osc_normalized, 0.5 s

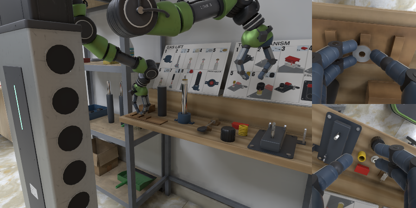R 372 -400 264, 0 0 -100, -50 86 0, 30, tips 0 -24 145, 12 23 147, -12 23 147. L 415 150 36, 0 0 -100, -2 100 0, 17, tips 0 17 144, 12 -17 146, -12 -17 146. Base. Camera -339 -568 337, 75 61 -24, 63 -78 -1

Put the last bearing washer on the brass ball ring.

[0.000, 0.000, 0.000, 0.000, 0.000, 0.000, 0.52, 0.000, 0.000, 0.000, 0.000, 0.000, 0.000, 0.000, 0.000, 0.000, 0.166, -0.382, 0.523, -0.019, -0.003, -0.172, 0.97, 0.000, 0.000, 0.000, 0.000, 0.000, 0.000, 0.000, 0.000, 0.000, 0.000, 0.000, 0.000]
